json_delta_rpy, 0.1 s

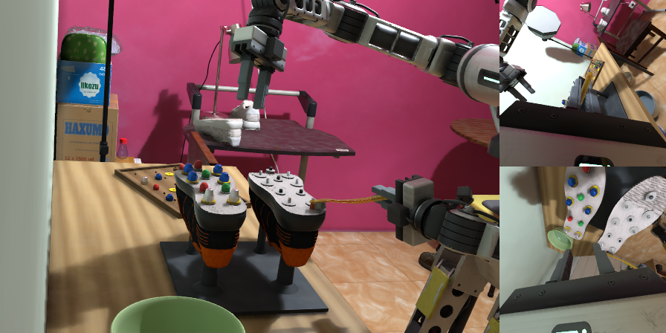R 604 -31 1136, 18 43 -88, -79 -47 -39, 40. L 364 83 993, 21 -98 -6, -20 2 -98, 7. Base. Camera 920 1096 1350, -27 -92 -28, -96 24 12

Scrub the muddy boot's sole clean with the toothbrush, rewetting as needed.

{"left": {"position": {"x": 18.0, "y": 0.8, "z": -0.7}, "grip": 0.00}}
